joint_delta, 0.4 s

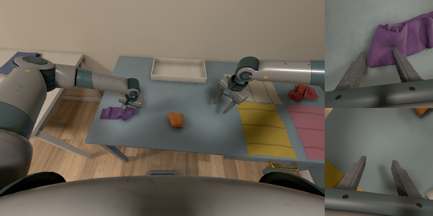R joints 86 57 -108 119 -103 72 -59, 503 -313 988, 1 0 -100, 84 55 1, 60. L joints 75 28 -115 97 64 -74 69, 558 209 845, 5 25 -97, 17 95 25, 61. Torso joints 871. Base. Head 0 58. Camera 125 -1 1582, 53 0 -85, 0 -100 0

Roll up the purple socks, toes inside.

L501483487492489470515484 B500500500 E501500
